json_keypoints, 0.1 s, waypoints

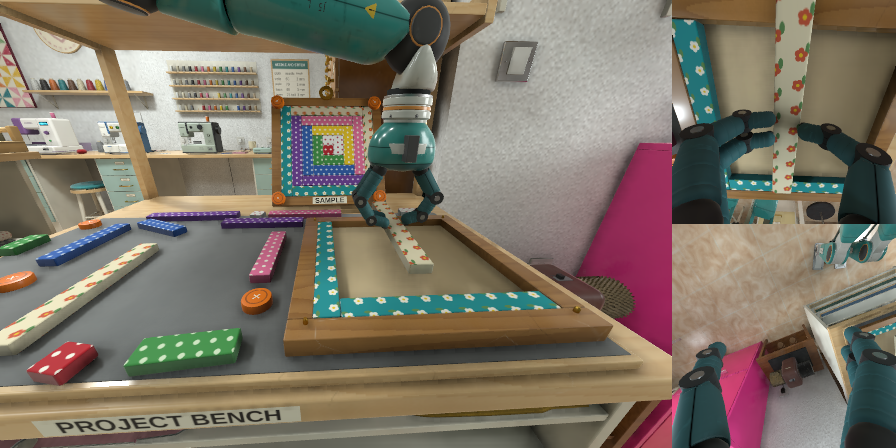R 294 -418 334, 0 -1 -100, 0 100 -1, 126, tips 0 -75 146, 12 74 147, -12 74 147. L 525 43 62, 3 2 -100, 35 -94 -1, 21, tips 0 22 129, 12 -16 130, -12 -16 130. Base. Head 18 22. Camera 188 28 195, 88 28 -37, 30 -95 0
{"right": {"points": [294.7, -417.9, 454.2, 294.5, -491.5, 334.6, 294.3, -345.4, 333.8], "thumb": [0.0, -74.9, 145.6], "index": [11.5, 73.7, 146.7], "middle": [-11.5, 73.7, 146.7]}, "left": {"points": [521.4, 40.8, 182.1, 531.9, 23.8, 62.0, 517.6, 62.4, 62.3], "thumb": [0.0, 22.1, 129.1], "index": [11.5, -16.1, 130.4], "middle": [-11.5, -16.2, 130.2]}, "base": [0.0, 0.0, 0.000], "head": [0.309, 0.384]}

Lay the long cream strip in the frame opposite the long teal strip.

{"right": {"points": [294.6, -418.4, 454.3, 294.7, -491.5, 334.4, 294.6, -345.4, 334.3], "index": [11.5, 73.6, 146.8]}, "left": {"points": [548.7, -41.3, 181.5, 552.0, -49.4, 61.1, 542.4, -24.5, 62.1], "thumb": [0.0, 16.1, 126.1], "index": [11.5, -12.5, 129.0], "middle": [-11.5, -12.7, 128.8]}, "base": [0.3, -0.4, 0.000], "head": [0.299, 0.383]}
